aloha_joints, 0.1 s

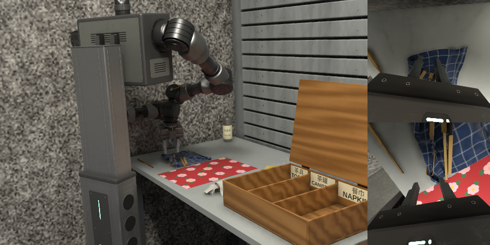R joints 57 3 -110 104 -69 -44 138, 303 -5 87, 11 13 -99, 76 -65 0, 50. L joints 13 -3 -21 83 16 -96 54, 476 132 58, 0 0 -100, 75 -66 0, 30. Torso joints 944. Base. Camera -1256 -1229 639, 79 58 -21, 58 -81 -6
[0.219, -0.061, -0.370, 1.442, 0.271, -1.668, 0.949, 0.27, 1.001, 0.053, -1.928, 1.813, -1.202, -0.772, 2.401, 0.45, 0.944, 0.000, 0.000, 0.000]

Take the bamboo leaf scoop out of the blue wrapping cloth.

[0.189, -0.043, -0.393, 1.495, 0.317, -1.687, 1.012, 0.27, 1.001, 0.052, -1.928, 1.811, -1.202, -0.771, 2.401, 0.45, 0.944, 0.000, 0.000, 0.000]
